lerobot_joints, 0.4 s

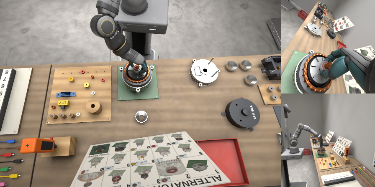R joints -18 22 -29 106 -124 -61 72, 472 59 137, -3 0 -100, 36 93 -1, 28, tips 12 18 104, 19 58 106, 6 60 105. Torso joints 571. Base. Camera 784 94 674, -35 -2 -94, -9 100 1
{"j1.pos": -18.1, "j2.pos": 22.2, "j3.pos": -28.9, "j4.pos": 105.8, "j5.pos": -124.1, "j6.pos": -61.1, "j7.pos": 72.0, "grip.pos": 35, "thumb_x.pos": 12.4, "thumb_y.pos": 18.2, "thumb_z.pos": 104.4, "index_x.pos": 19.5, "index_y.pos": 58.5, "index_z.pos": 105.6, "middle_x.pos": 5.5, "middle_y.pos": 59.5, "middle_z.pos": 105.3, "t1.pos": 570.9, "forward.pos": 0.0, "left.pos": 0.0, "turn_left.pos": 0.0}

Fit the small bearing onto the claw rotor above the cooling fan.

{"j1.pos": -17.9, "j2.pos": 23.0, "j3.pos": -28.6, "j4.pos": 106.1, "j5.pos": -123.3, "j6.pos": -60.5, "j7.pos": 71.0, "grip.pos": 17, "thumb_x.pos": 13.9, "thumb_y.pos": 35.0, "thumb_z.pos": 100.4, "index_x.pos": 18.9, "index_y.pos": 48.8, "index_z.pos": 102.6, "middle_x.pos": 5.3, "middle_y.pos": 51.4, "middle_z.pos": 102.8, "t1.pos": 570.9, "forward.pos": -0.1, "left.pos": 0.0, "turn_left.pos": 0.0}
